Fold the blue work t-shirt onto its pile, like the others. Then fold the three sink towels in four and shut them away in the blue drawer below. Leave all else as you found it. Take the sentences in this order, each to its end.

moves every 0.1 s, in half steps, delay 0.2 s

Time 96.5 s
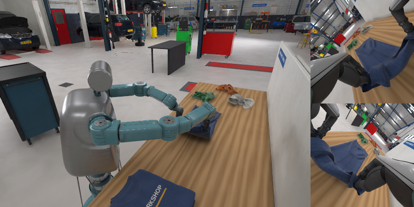C527 R582666486503600507541493591002t514532625i521547625m504550626e517620419 L541666510504600506446507416001t515466625i521450625m504450626e475620541

B539536501
B543540501
B545542501
B546543501
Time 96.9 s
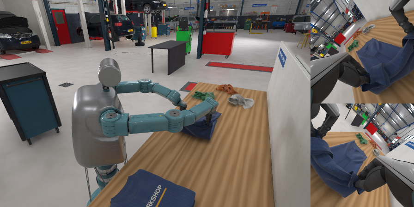C527 R591666506503600506541493591002t514532625i521547625m504550626e528620439 L551666530503600505446506416001t515466625i521450625m504450626e485620561

B546543500
B545542500
B541539501
B536534501
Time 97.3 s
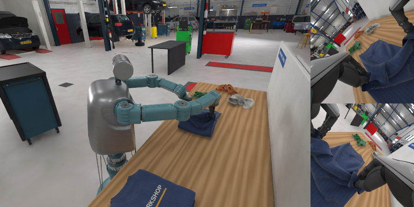C527 R604667532503600506541493591002t514532625i521547625m504550626e541620465 L564667556503600505446506416001t515466625i521450625m504450626e498620586

B531529501
B525523500
B517516500
B508508500
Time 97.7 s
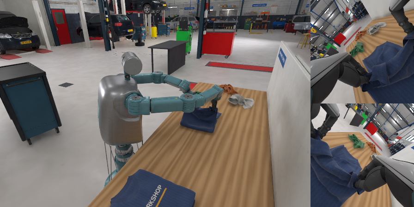C527 R614667551503600506541493591002t514532625i521547625m504550626e550620483 L573667575503600505447506416001t515466625i521450625m504450626e506620604

hold
hold
hold
hold
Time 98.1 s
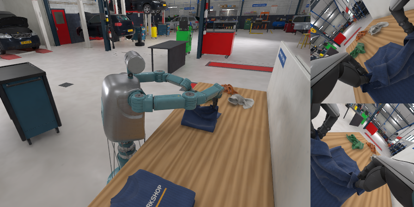C527 R616666555503600506541493591002t514532625i521547625m504550626e551620485 L575666579503600505447506416001t515466625i521450625m504450626e508620607

hold
hold
hold
R503514497 L497514497
R503528494499500501500 L496528496499500501500
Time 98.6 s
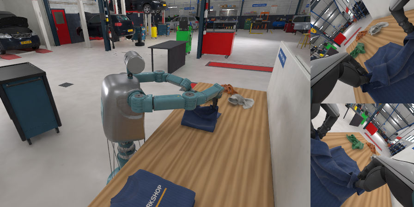C527 R616667555503600506541493591002t514532625i521547625m504550626e551620485 L575667579503600505447506416001t515466625i521450625m504450626e508620607

R504536493496500501500 L494536494
R506534492 L493536496499500501500
R504534493497500500500 L493534496496500501500
R503532492 L494532494
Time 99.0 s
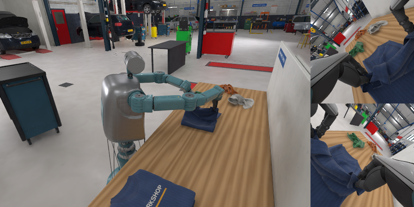C527 R616672554502600505541495591002t514532625i521547625m504550626e550623487 L574672578503600505447505416001t515466625i521450625m504450626e507624607

R501520496499502501500 L496520496
R503508497 L499508499
hold
R500500500
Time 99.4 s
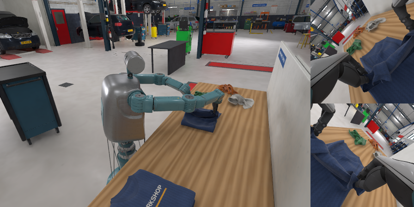C527 R617678553501600504542496591002t514532625i521547625m504550626e550626488 L573678577502600503447504416001t515466625i521450625m504450626e507626607

hold
hold
hold
B505504500
B515513500
